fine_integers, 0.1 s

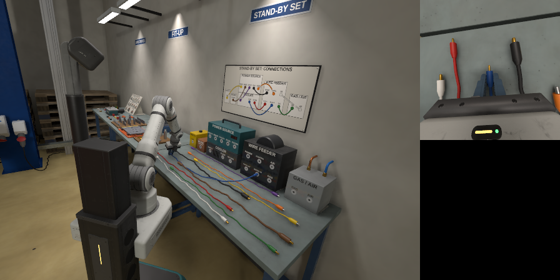R 688 131 15, 31 36 -88, 76 -65 0, 15. Base. Camera -637 -457 616, 93 19 -31, 23 -97 7
68837,13088,1531,-26058,-11943,-6535,1515,0,0,0

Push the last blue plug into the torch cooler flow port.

68990,12959,1405,-26106,-11999,-6595,0,1,0,4
